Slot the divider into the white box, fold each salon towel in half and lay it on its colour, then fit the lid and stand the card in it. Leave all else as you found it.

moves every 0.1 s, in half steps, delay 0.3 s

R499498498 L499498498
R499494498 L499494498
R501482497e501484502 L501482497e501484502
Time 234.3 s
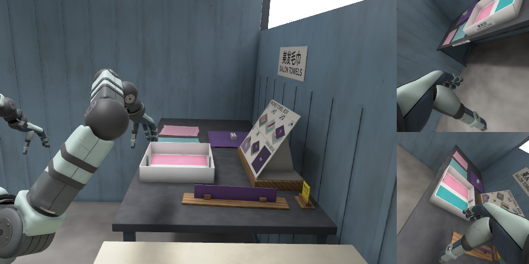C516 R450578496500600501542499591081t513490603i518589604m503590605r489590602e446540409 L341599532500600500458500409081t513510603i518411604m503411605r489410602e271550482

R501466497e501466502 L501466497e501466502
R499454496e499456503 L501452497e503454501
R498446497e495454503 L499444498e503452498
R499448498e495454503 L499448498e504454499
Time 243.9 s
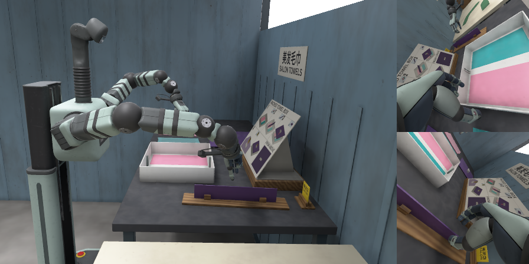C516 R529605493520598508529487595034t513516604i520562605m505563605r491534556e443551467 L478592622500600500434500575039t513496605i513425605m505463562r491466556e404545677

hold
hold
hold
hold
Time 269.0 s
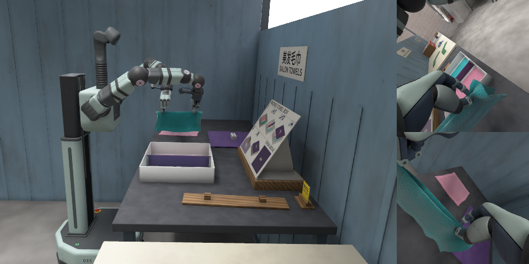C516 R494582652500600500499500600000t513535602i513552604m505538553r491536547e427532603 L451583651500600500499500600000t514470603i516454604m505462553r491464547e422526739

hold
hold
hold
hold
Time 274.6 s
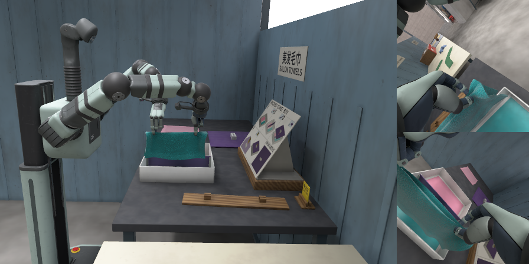C516 R496582544500600500500500600000t513535602i513552604m505538553r491536547e429532496 L454583543500600500501500600000t515470604i516454604m505462553r491464547e426526632

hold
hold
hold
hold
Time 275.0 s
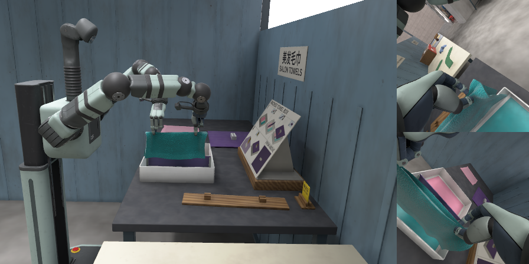C516 R496582544500600500500500600000t513535602i513552604m505538553r491536547e429532496 L454583543500600500501500600000t515470604i516454604m505462553r491464547e426526632

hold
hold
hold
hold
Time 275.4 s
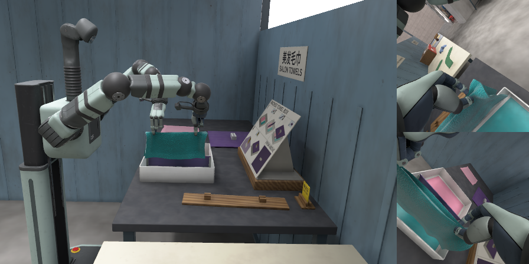C516 R496582544500600500500500600000t513535602i513552604m505538553r491536547e429532496 L454583543500600500501500600000t515470603i516454604m505462553r491464547e426526632

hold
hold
R509520506500498500500 L505520511
R518544510 L509544518500498500500
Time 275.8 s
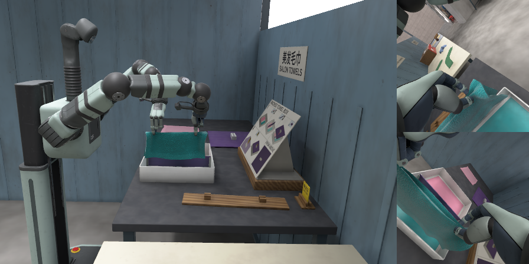C516 R496582544500600500500500600000t513535602i513552604m505538553r491536547e429532496 L454583543500600500501500600000t515470604i516454604m505462553r491464547e426526632

R514564503500498500500 L508564509
R504572492 L501572494
R499574484 L495576484
R497572488 L494574487
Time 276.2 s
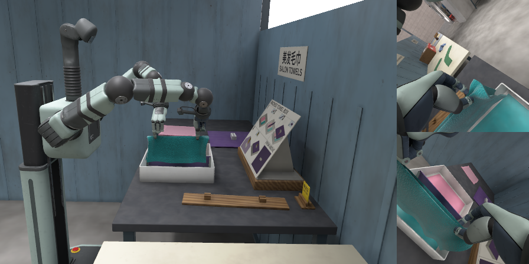C516 R499589545500600500499500600000t513535602i513552604m505538553r491536547e432535498 L456589545500600500500500600000t514470603i516454604m505462553r491464547e427527633

R498562511 L495564511
R498552537 L495554537
R496544553 L495546551e509528539
R496542555 L494544557e506530546
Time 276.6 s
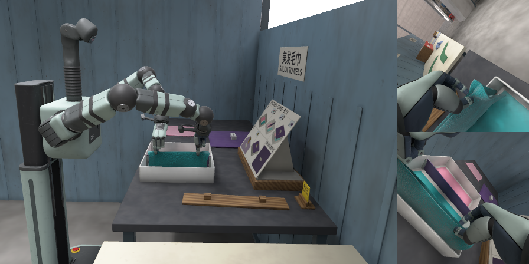C516 R499605543500600500499500600000t513535602i513552604m505538553r491536547e434541495 L456605543500600500500500600000t514470603i516454604m505462553r491464547e432533631

R498540556 L494542557
R497540554 L496542555
R498540552 L496542553
R499538549 L497540550
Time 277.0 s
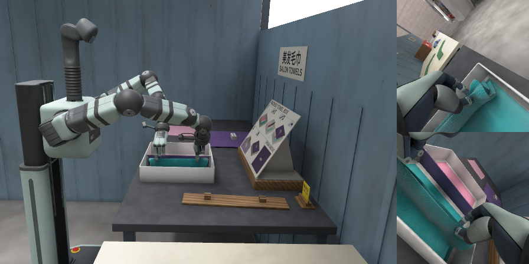C516 R499615554500600500499500600000t513535602i513552604m505538553r491536547e438546499 L456615554500600500500500600000t514470603i516454604m505462553r491464547e434539638

R497534540 L499536542
R498528530 L496530531
R498516516 L495516515
R498504504 L498504504
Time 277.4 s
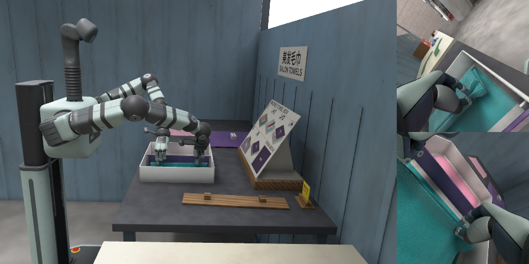C516 R499624565500600500499500600000t513535602i513552604m505538553r491536547e441551506 L456624565500600500500500600000t514470603i516454604m505462553r491464547e433543647

hold
hold
hold
R499496498t501509497i502488496 L497498499t500488496i500513495
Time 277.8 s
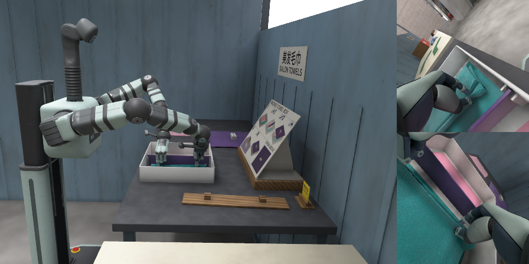C516 R499627568500600500499500600000t513535602i513552604m505538553r491536547e442554509 L456627568500600500500500600000t514470603i516454604m505462553r491464547e433545650

Rt500499500i501496499m500499502r500499503 L497496499t499497499i498502499m500501503r500501503
R499496498t499485502i499508501m500499503r500499504 Lt499510501i498488501m500501507r500500505
Rt499479502i499514501m500499508r501497506 L497496499t499516501i497481501m500500507r500502508
R497496499t499478501i499515501m500500505r500498506 Lt500518500i498480500m500500505
Rt500488500i500509500r500499505 L499496498t500511500i498488500m500500504
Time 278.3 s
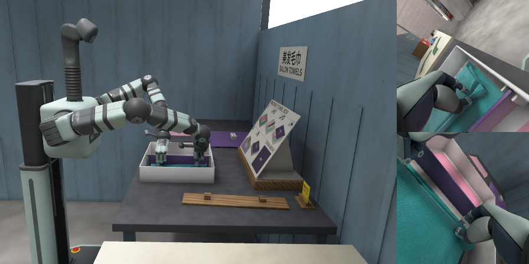C516 R499627568500600500499500600000t514535603i513552604m505537553r491536547e442554509 L456627568500600500500500600000t514471604i516454605m505462553r491464547e433545650

R496490501i500503500m500500503 L499488498i499496500
R497476499m500500503 L499476498
R497448499 L498450501t500499500i500501500
R497426502 L496426505t500499500
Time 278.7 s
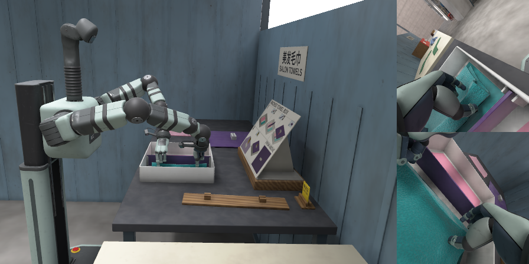C516 R499626568500600500499500600026t513513604i513566605m505537559r491533555e442554509 L455626568500600500500500600026t513487604i513433605m505463561r491466555e432545650

R491418515500504500500 L495418522500506500500
R488424529500510500500 L496424541500510500500e463476534
R489446534500512500500 L496446548500510500500e470488534
R490468528500510500500 L497468540500510500500e479494526
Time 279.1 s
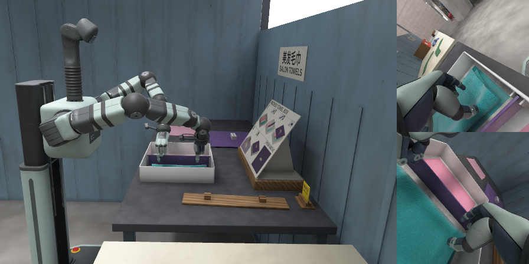C516 R499614568500600500500500600026t513512604i513566605m505536562r491534555e439546509 L455614569500600500500500600026t513487604i512434605m505463562r491466555e427538653

R493486514 L498486523
hold
hold
hold
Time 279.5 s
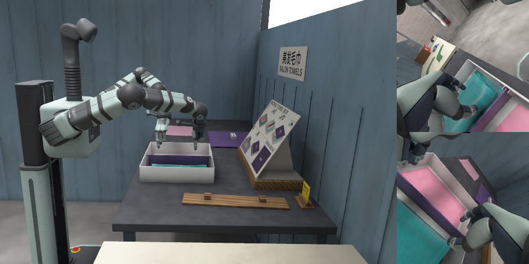C516 R497604574500600500507500600026t513512604i513566605m505536562r491534555e438542511 L455605577500600499507501600025t513487604i512434605m505463562r491466555e422536658

hold
L497498499
hold
hold
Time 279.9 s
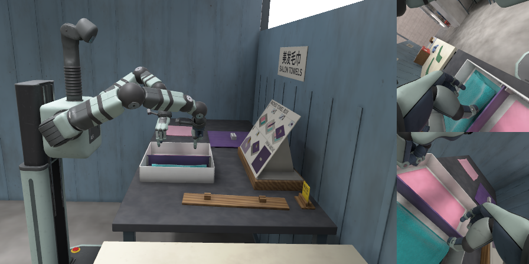C516 R497604575500600500507500600026t513512604i513566605m505536562r491534555e437542511 L455604578500600500508500600025t513487604i512434605m505463562r491466555e421536659

hold
B500501500
B500506500
B500512500
B500518500
R498498504 B499524501
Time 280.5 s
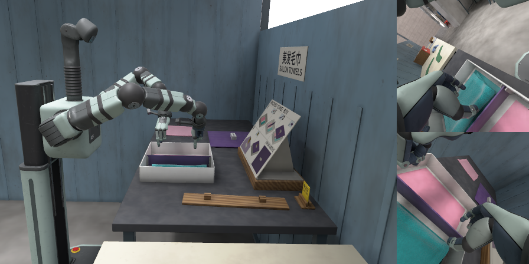C516 R497604575500600500507500600026t513512604i513566605m505536562r491534555e437542511 L455604578500600500508500600025t513487604i512434605m505463562r491466555e421536659

B499530501
B499535500
B499540500
B499545501
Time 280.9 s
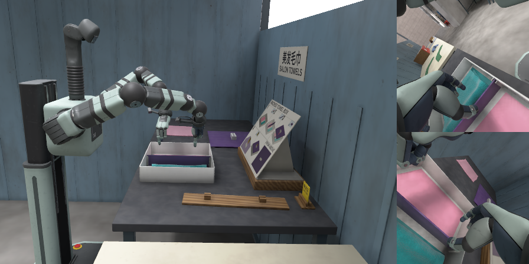C516 R496604585500600500507500600026t513512604i513566605m505536562r491534555e437542522 L455604589500600500508500600025t513487604i512434605m505463562r491466555e421536670

B499550501
B499554501
B499558501
B499561501
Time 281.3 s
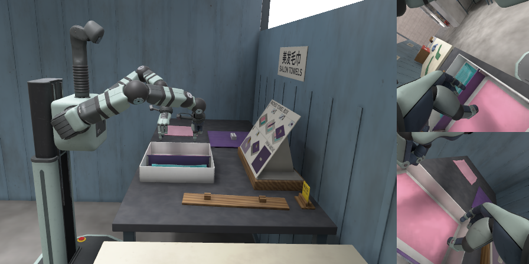C516 R496604602500600500507500600026t513512604i513566605m505536562r491534555e437542536 L454604605500600500508500600025t513487604i512434605m505463562r491466555e421536683

B499564501
B498567501
B498568501
B498569501
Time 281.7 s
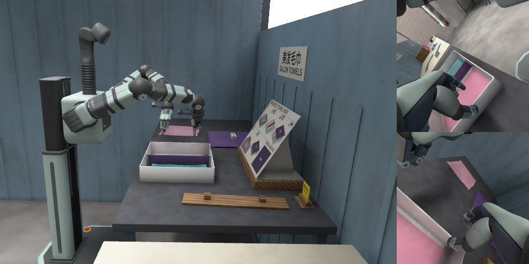C516 R496604628500600500507500600026t513512604i513566605m505536562r491534555e437542561 L454604631500600500507500600025t513487604i512434605m505463562r491466555e420536708

B499570502
B499571502
B499570501
B498569501
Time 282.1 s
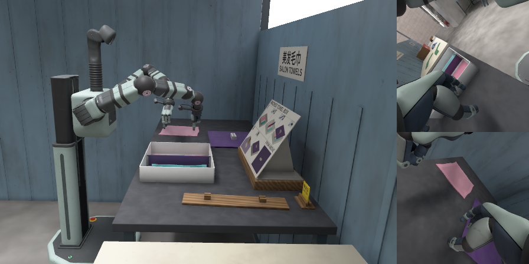C516 R495604658500600500506500600026t513512604i513566605m505536562r491534555e436542590 L453604661500600500507500600025t513487604i512434605m505463562r491466555e419536738

B498567501
B498566501
B499563501
B499560501
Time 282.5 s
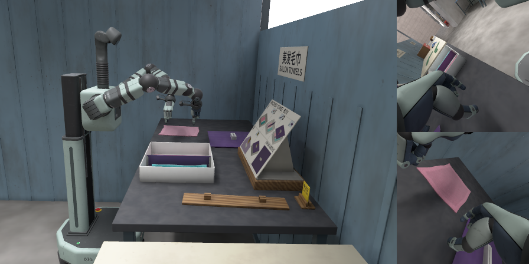C516 R494604693500600500506500600026t513512604i513566605m505536562r491534555e436542629 L452604696500600500507500600025t513487604i512434605m505463562r491466555e417536776

B499557501
B499553501
B499548501
B499544501
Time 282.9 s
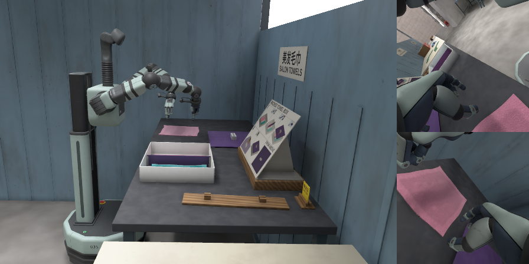C516 R493604717500600500505500600026t513512604i513566605m505536562r491534555e435542649 L452604720500600500506500600025t513487604i512434605m505463562r491466555e417536796

B499539500
B499533500
B499527501
B500522501
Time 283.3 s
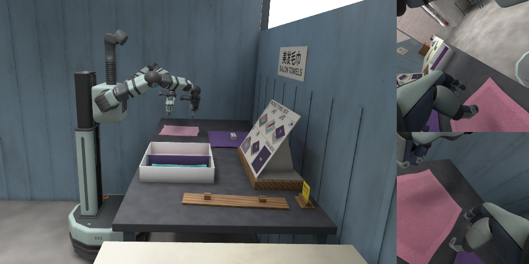C516 R493604738500600500505500600026t513512604i513566605m505536562r491534555e435542671 L451604740500600500506500600025t513487604i512434605m505463562r491466555e416536818

B500516500
B500510500
hold
hold
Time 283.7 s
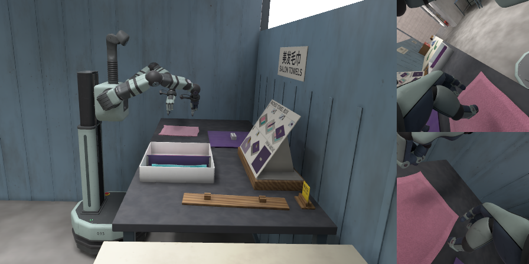C516 R492604749500600500505500600026t513512604i513566605m505536562r491534555e434542683 L450604752500600500506500600025t513487604i512434605m505463562r491466555e415536830

hold
R498514497t500497500i500503500 L496514498t500504500i500497500
R496534498t500493500i500507500 L494534499t500507500i500493500
R494560494500502500500t500492500i500508500 L494560494t500509500i500492500
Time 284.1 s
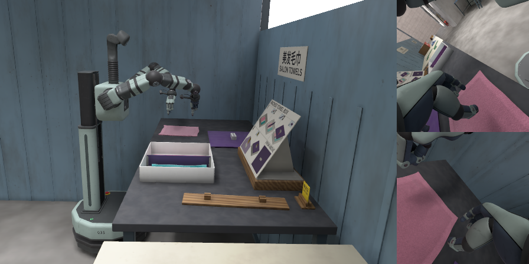C516 R492604750500600500505500600026t513512604i513566605m505536562r491534555e434542686 L450604753500600500506500600025t513487604i512434605m505463562r491466555e415536833

R493576490 L492578491500502500500i500494500
R495582489500502500500 L492582491
R495576492 L493576493502502499500
R495560496 L493560497
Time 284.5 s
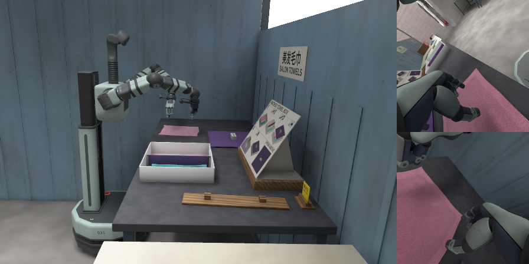C516 R492613750500600500506500600036t513506604i513573605m505536562r491534555e436544685 L450614752500600500506500600036t513494604i512428605m505463562r491466555e418538832

R496544498 L494544499
R497530499 L497530499
R497520499 L499520498
R499508498 L499510498
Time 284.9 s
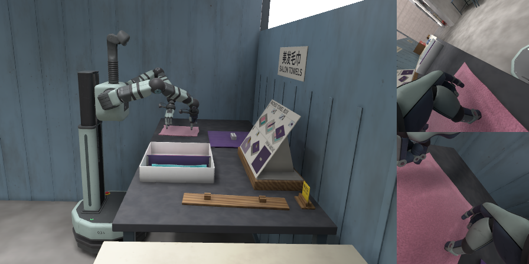C516 R491628748500600500506500600038t513504604i513574605m505536562r491534555e438552684 L449629751500600501507499600039t513496604i512426605m505463562r491466555e423545830

hold
Li500499500
Lt500499500
R497502499t500503501i500499500 Lt500497500i500501500
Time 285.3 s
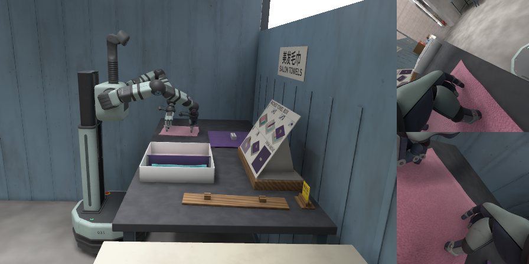C516 R491632748500600500506500600039t513504604i513574605m505536562r491534555e439554685 L449632751500600500507500600039t513497604i512426605m505463562r491466555e425547829

R497504499t500507500i500495500 Lt500494500i500504500
Rt500506500 L498504501
Rt500504500i500495500 Lt500494500i500505500
Rt500504500i500495500 L498502501
Rt500505500 Lt500495500
Rt500505500i500494500 Lt500494500
L498504501
hold
Rt500505500 Lt500495500
Li501500500
hold
L500502500
R498504497 Lt500495500
Lt500495500
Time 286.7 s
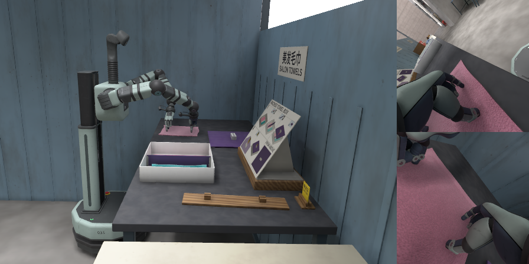C516 R491632749500600500506500600034t512508604i512572605m505536562r491534555e439555685 L448632751500600500507500600035t512492604i512426605m505463562r491466555e425547829

Ri500499500
L497504499t500495500
Rt500505500
Rt501504500i501495500 Lt500499500
Rt501510500i501488500m500500498r500500498 L499502498t500493500i500508500m500500499
Rt501517498i502482498m500500497 Lt501486499i501515500m500500497r500500498
Rt501519498i502481498r500500497 Lt501481498i501519499
Rt501518497i502482497m500500497 Lt501481497i501518498m500500497r500500497
Rt501515497i501486498m500500497r500500498 Lt501483497i502517497m500500497
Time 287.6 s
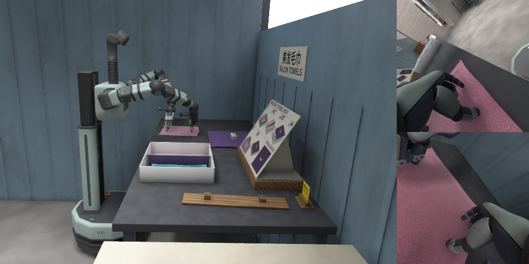C516 R491632749500600500506500600031t512510605i512570605m505537561r491534555e439554685 L449632751500600500507500600033t512491604i512427605m505463562r491466555e425547829

Rt501513497i501489498r500500498 Lt501487497i502515497r500500498
Rt501511497i501491498m500500497r500500498 Lt501490498i502512497m500500497r500500498
Rt501510498i501491498r500500498 L497502502t501491498i501510497r500500498
Rm500500497r500501498 Li501510497m500500498r500500498
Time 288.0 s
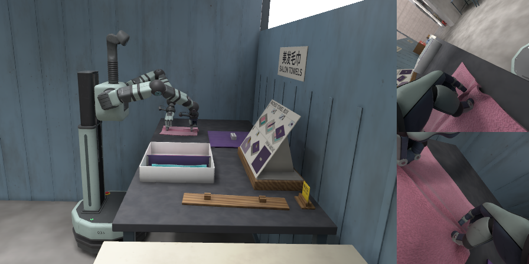C516 R491632748500600500507500600005t513527602i514551603m505537558r491534552e439555685 L449632751500600500507500600005t513472602i514445604m505463558r491466552e425547829

Rt500509497i501491497r500501498 Lt501492498m500500498r500499498
R498488497t500510497i501489497r500501498 L498488501i501511497m500500498r500499498
R499468498t500510497i501489496m500501499r500501498 L498466501t500492498m500499498r500499498
R499438498m500501499 L497438499i501511497
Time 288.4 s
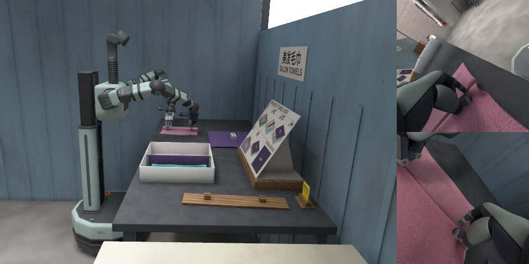C516 R491632749500600500506500600000t514531602i514549604m505537554r491535549e439554685 L449632751500600500507500600000t514467602i514448604m505463555r491466550e425547829

R497412499t501511497i502488496r500501499 L496412498t501491497i502512496r500499499
R496400498 L497400495t501491497r500499499
R497398495t501512496 L498400494t501490497i502513496
R500402488i502487495 L502402484498498501500
